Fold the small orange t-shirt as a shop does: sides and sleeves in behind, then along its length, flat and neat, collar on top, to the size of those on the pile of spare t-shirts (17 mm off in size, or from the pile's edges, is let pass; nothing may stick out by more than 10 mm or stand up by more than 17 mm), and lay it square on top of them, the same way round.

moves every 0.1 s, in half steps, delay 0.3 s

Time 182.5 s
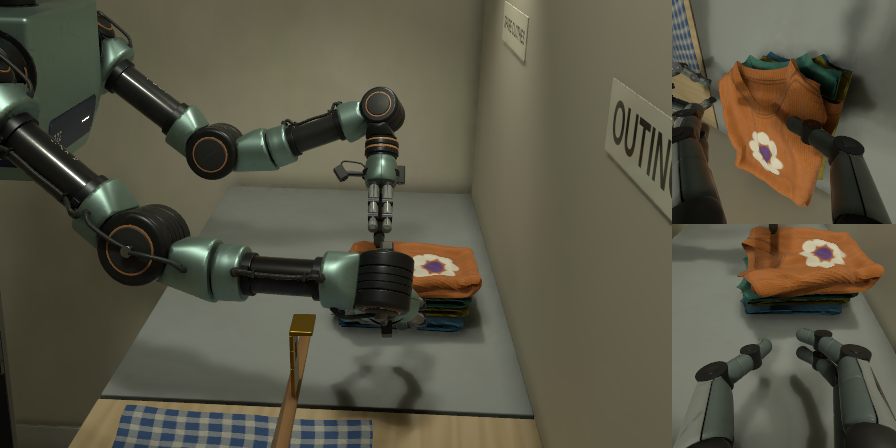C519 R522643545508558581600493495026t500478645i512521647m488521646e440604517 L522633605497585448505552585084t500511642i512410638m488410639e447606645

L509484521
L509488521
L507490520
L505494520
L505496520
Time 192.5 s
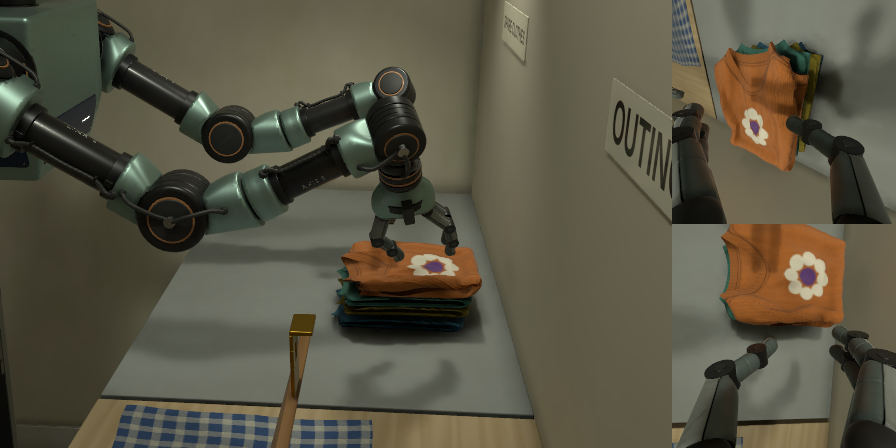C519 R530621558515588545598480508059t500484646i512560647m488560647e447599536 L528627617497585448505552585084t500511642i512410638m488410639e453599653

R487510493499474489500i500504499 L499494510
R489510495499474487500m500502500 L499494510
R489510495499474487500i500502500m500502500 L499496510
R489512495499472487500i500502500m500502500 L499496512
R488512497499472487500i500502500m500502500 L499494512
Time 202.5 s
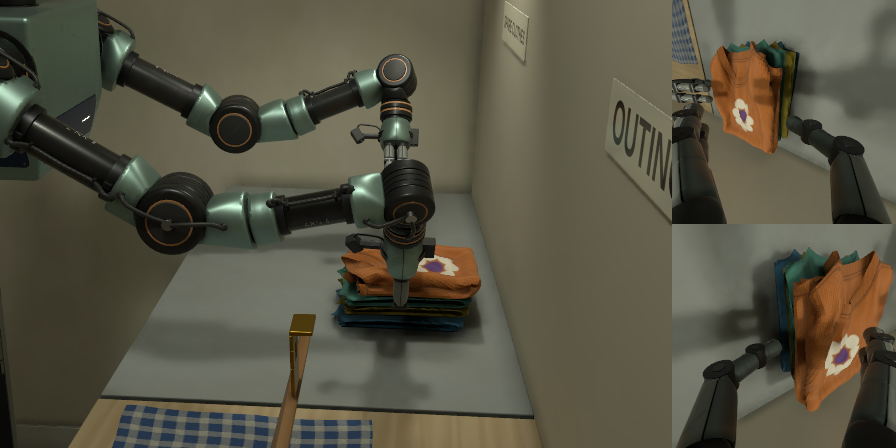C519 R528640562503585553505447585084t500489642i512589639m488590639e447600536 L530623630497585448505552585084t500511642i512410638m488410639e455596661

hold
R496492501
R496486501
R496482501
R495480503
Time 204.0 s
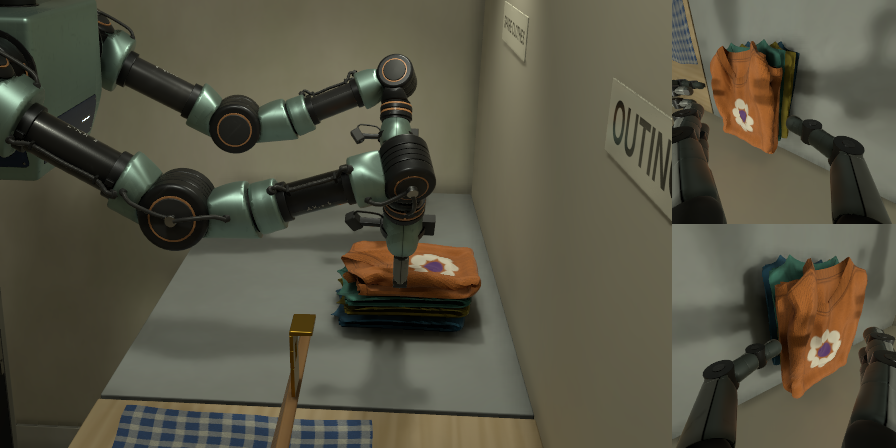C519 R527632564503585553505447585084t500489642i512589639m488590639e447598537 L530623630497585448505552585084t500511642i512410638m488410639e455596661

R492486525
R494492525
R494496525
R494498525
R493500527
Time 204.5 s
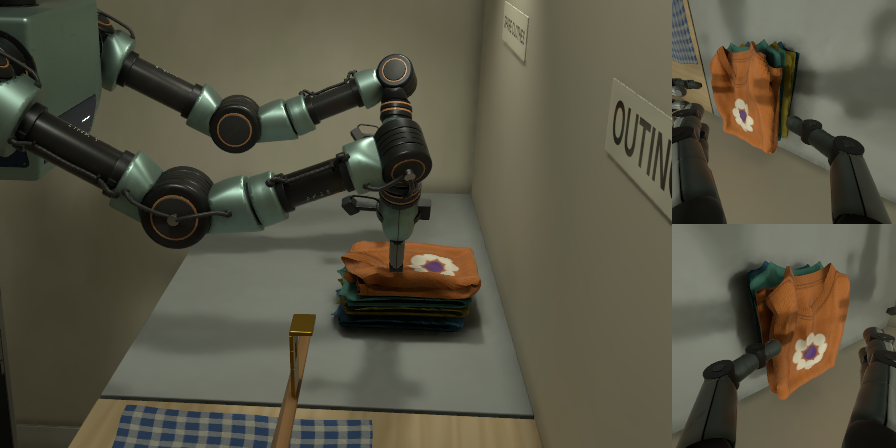C519 R526628569503585553505447585084t500489642i512589639m488590639e447599540 L530623630497585448505552585084t500511642i512410638m488410639e455596661

R493502527
R494504523
R496506517
R495512511
R496518507
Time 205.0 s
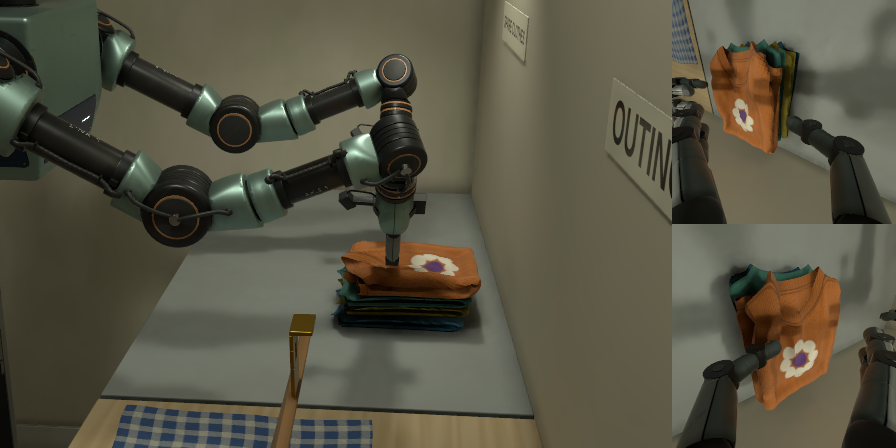C519 R525628577503585553505447585084t500489642i512589639m488590639e447600544 L530623630497585448505552585084t500511642i512410638m488410639e455596661

R496520507
R497520505
R497520505
R497516503
R497514503
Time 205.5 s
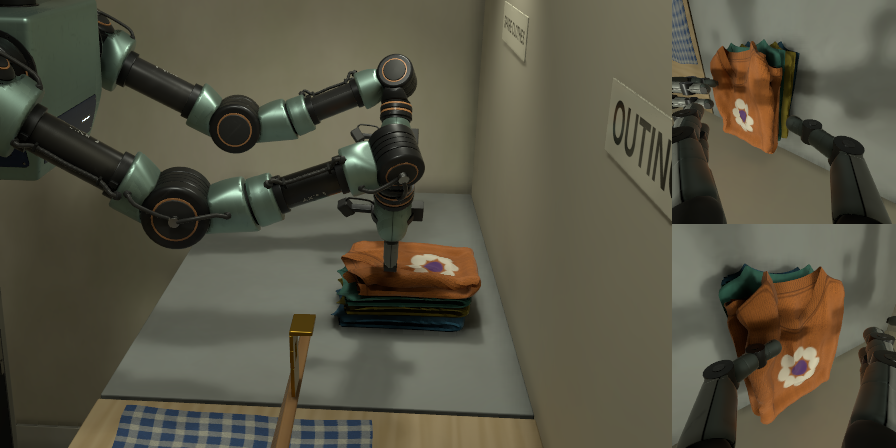C519 R525633580503585553505447585084t500489642i512589639m488590639e446601547 L530623630497585448505552585084t500511642i512410638m488410639e455596661

R498514501
R498512501
R498510501
R498506501
Rt500500501
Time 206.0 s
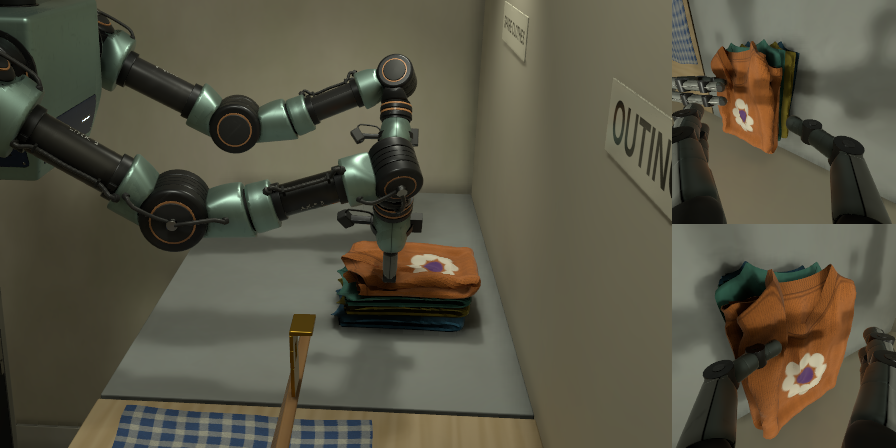C519 R525637581503585553505447585083t500489641i512589639m488590639e445602547 L530623630497585448505552585084t500511642i512410638m488410639e455596661

hold
hold
hold
hold
R498492500
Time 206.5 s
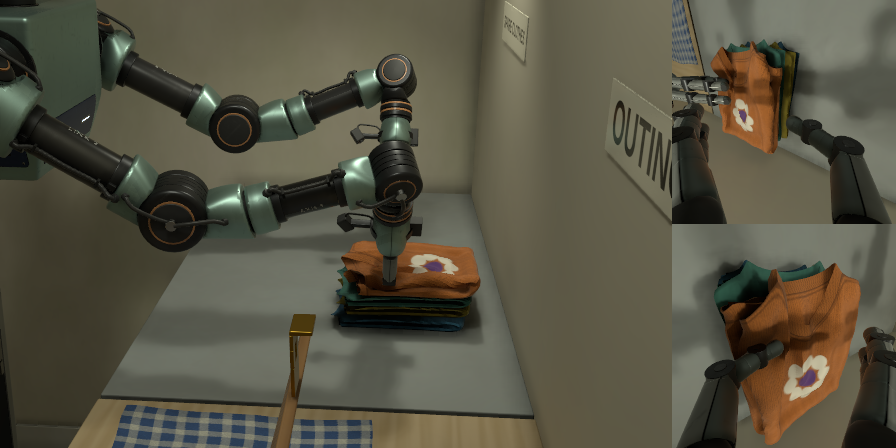C519 R525639581503585553505447585082t500491641i512589639m488590639e444603547 L530623630497585448505552585084t500511642i512410638m488410639e455596661

R498486500
R498480500
R499478498
R499476498t500499500
R499478496
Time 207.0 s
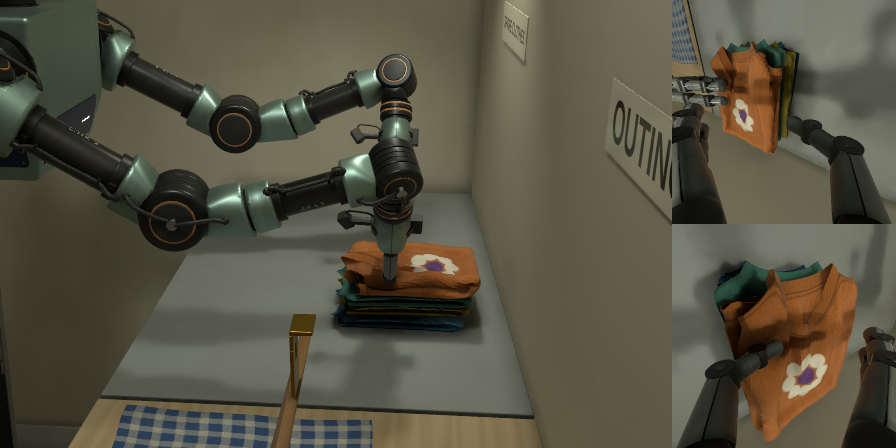C519 R525637581503585553505447585082t500490642i512589639m488590639e445602547 L530623630497585448505552585084t500511642i512410638m488410639e455596661

R503478497
R506476493
R510474492
R513478489
R517480490
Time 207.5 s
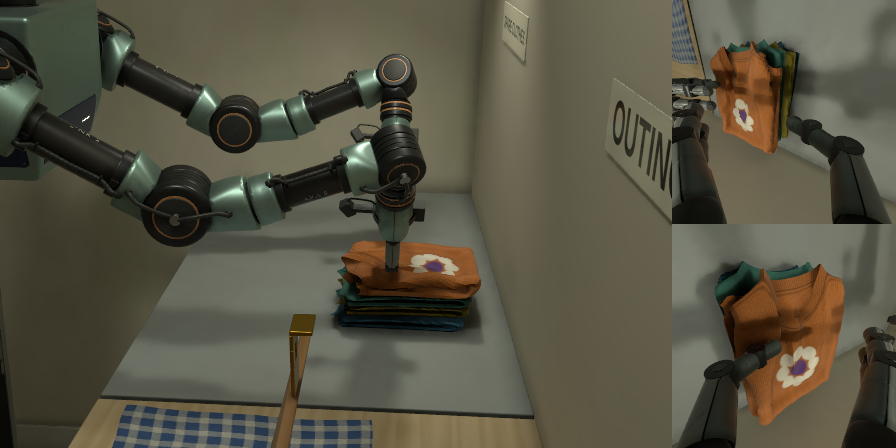C519 R526632580503585553505447585083t500489642i512589639m488590639e446600547 L530623630497585448505552585084t500511642i512410638m488410639e455596661

R517484490
R519486490
R521490491
R521492491
R518492492
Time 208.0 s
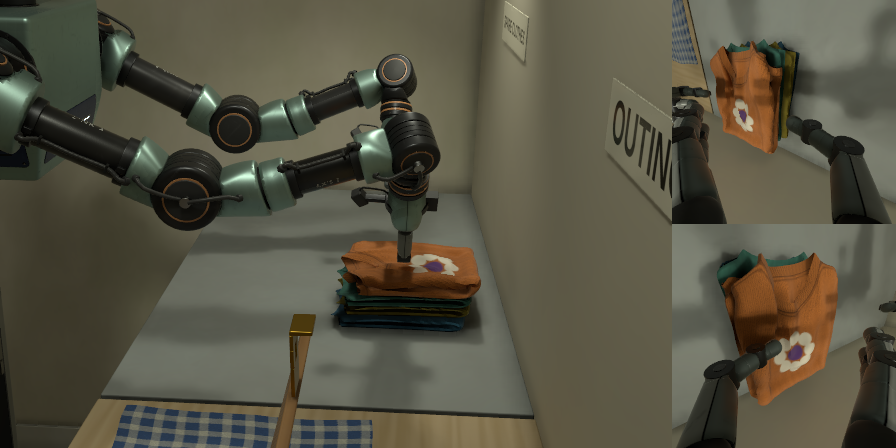C519 R531627578503585553505447585083t500489642i512589639m488590639e450594545 L530623630497585448505552585084t500511642i512410638m488410639e455596661

R518492492
R518494494
R517496496
R512496495
hold
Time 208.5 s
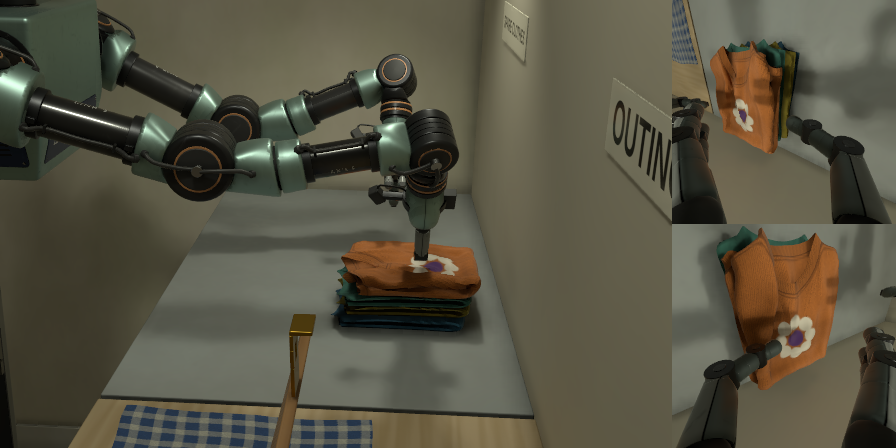C519 R537626576503585553505447585083t500489642i512589639m488590639e455583543 L530623630497585448505552585084t500511642i512410638m488410639e455596661

hold
hold
hold
R496498499499500496500e498522500 L504498499499500496500
R500498498500500492500 L512500501498500491500
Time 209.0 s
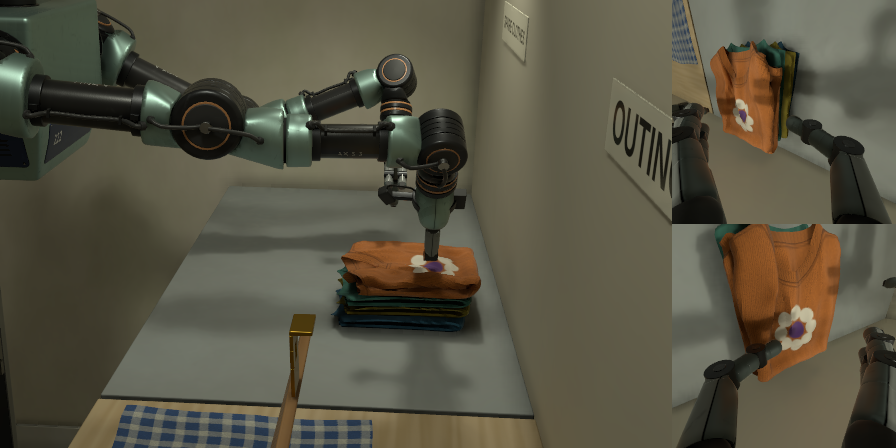C519 R540625575503585553505447585083t500489642i512589639m488590639e458568542 L530623630497585448505552585084t500511642i512410638m488410639e455596661

R503498497501500488500 L518500501499500489500
R505498495502502486500 L520500501499500487500
R507500496500502485500 L523500500498498485500
R509500496500500484500 L525502500498498483500
R511498497500500484500 L527502501498498483500
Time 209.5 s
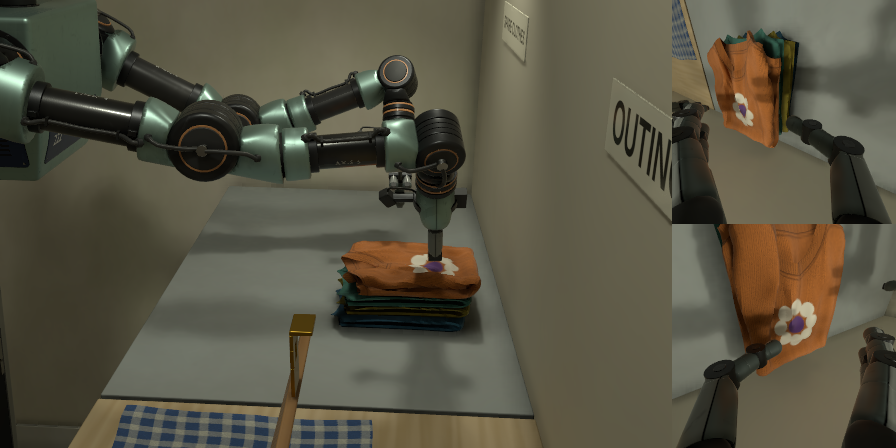C519 R542625575509585553502447585083t500489642i512589639m488590639e457575542 L533623630502585447508553585084t500511642i512410638m488410639e455596661

R512500495500502484500 L529502501498498483500
R516498496501502482500 L531502502499500481500
R516500496501502480500 L531502500499500481500
R516498496499502479500 L531502500497498481500
R514500495499500481500 L531502500497498481500
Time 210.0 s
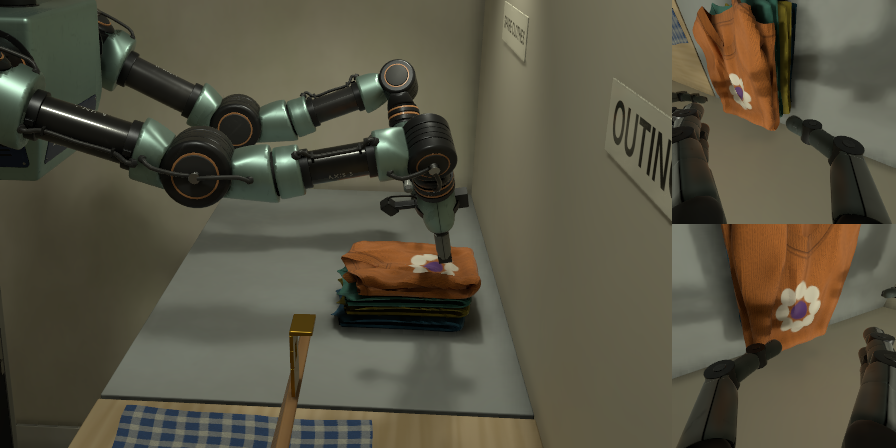C519 R546626574521582552495447585083t500489642i512589639m488590639e454585542 L541624631515582445515553584084t500511642i512410638m488410639e455596662

R515500498501500482500 L529504501499498481500
R516500496501502482500 L529502501499498481500
R514500495501502482500 L529504501499498481500
R512498495500502484500 L527500501498498483500
R511498497500500484500 L525500500498498485500
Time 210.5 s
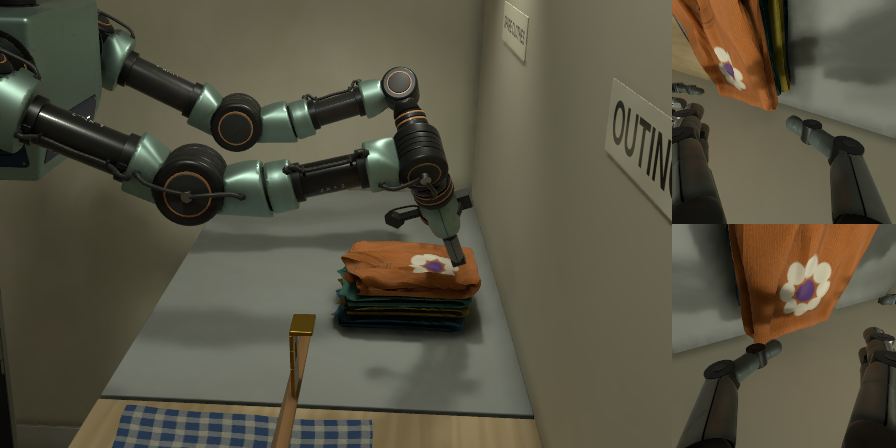C519 R551626573536577552487449585083t500489642i512589639m488590639e451591542 L550626631529578444523551583084t500511642i512410638m488410639e455596662

R511500497500500485500 L521500499498498485500
R509498496501500488500 L518500501499500487500
R507498498501502490500 L515502500499500489500
hold
hold
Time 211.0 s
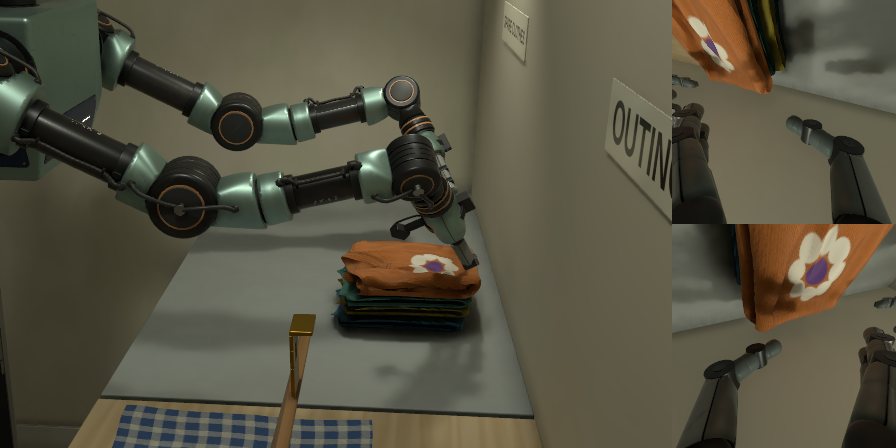C519 R555626572546572552481451585083t500489642i512589639m488590639e449595541 L557626631539572443528549582084t500511642i512410638m488410639e455595663

hold
hold
hold
R498498500
hold
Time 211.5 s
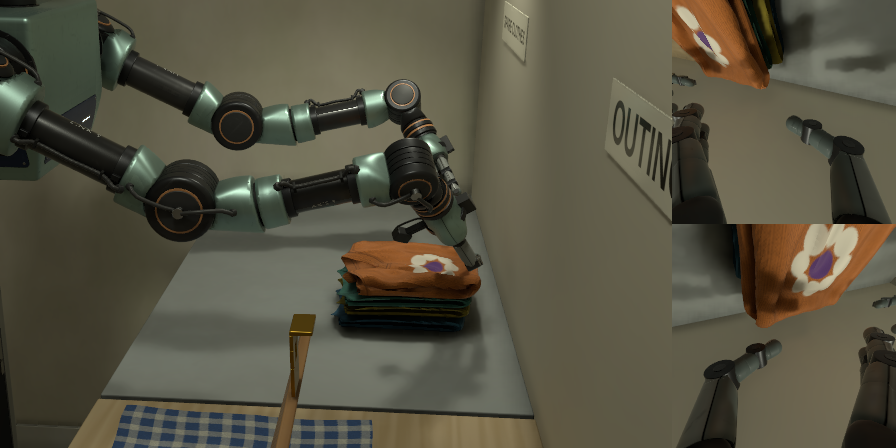C519 R557626571549570552479452585083t500489642i512589639m488590639e449597541 L560627631543570443531548582084t500511642i512410638m488410639e455595663

hold
hold
L496496499
hold
Re504502499 Le504504499
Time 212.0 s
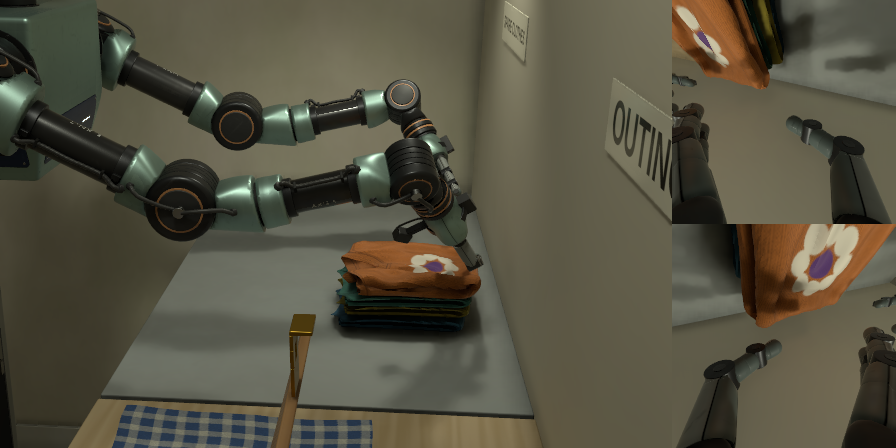C519 R557626571549570552479452585083t500489642i512589639m488590639e449597541 L560627631543570443530548582084t500511642i512410638m488410639e455595663

R496496501e506508500 Le504510499
Re506512500 Le506512500
Re506512500 L498494500e506512500
Re509516498 Le506516500
Re509518498 Le508520500
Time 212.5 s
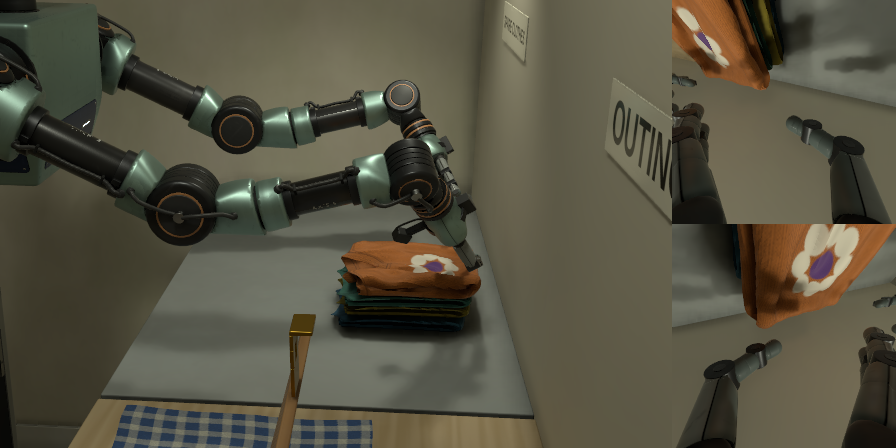C519 R557626571549570552479452585083t500489642i512589639m488590639e449598541 L560627631543570443530548582084t500511642i512410638m488410639e455597663

Re511520499 Le508520500
R498496500e511520499 Le509522498
Re511520499 Le511522499
Re511522499 Le511522499
Re511520499 Le511520499
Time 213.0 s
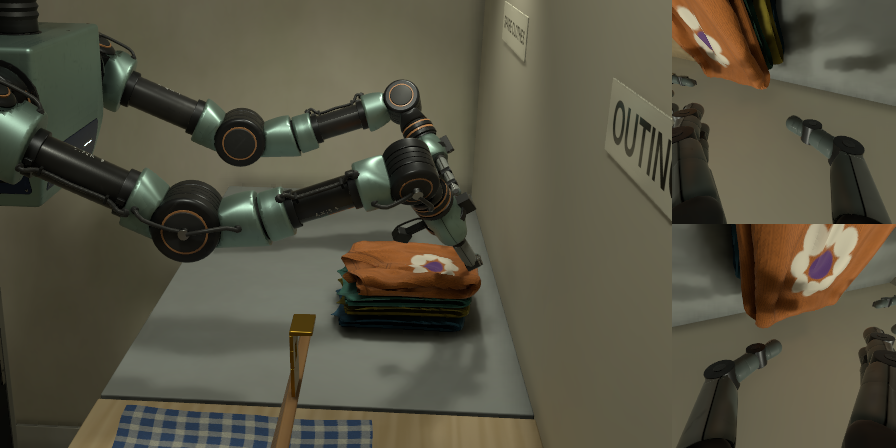C519 R557626571549570552479452585083t500489642i512589639m488590639e450604542 L560627631543570443530548582084t500511642i512410638m488410639e456603663

Re511518499 Le511520499
Re511518499 Le511518499
Re511518499 Le511518499
Re511516499 Le511516499
Re509514498 Le509514498
